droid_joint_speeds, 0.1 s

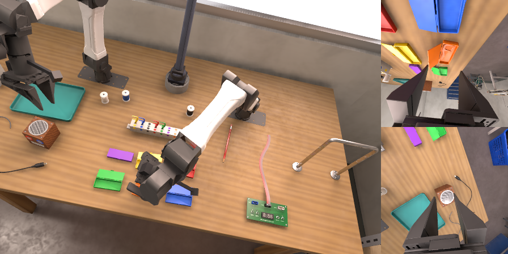R joints -20 -9 102 70 76 83, 359 -320 192, 35 12 -93, 92 -22 32, 40. L joints 27 41 65 56 60 -64, 482 30 58, 1 -56 -83, 100 -7 6, 70. Camera 729 105 843, -54 0 -84, -21 97 14

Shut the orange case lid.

[0.00, 0.00, 0.00, 0.00, 0.00, 0.00, 0.47, 0.00, -0.02, -0.02, 0.18, -0.05, 0.03, 0.07]
